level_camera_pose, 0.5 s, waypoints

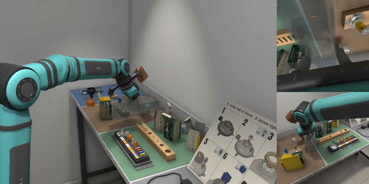R 0 544 1217, 37 91 19, -45 0 89, 58. Camera 636, 1 36 93, 100 -2 0
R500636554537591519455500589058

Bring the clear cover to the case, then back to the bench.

R499614544526592530422501563052
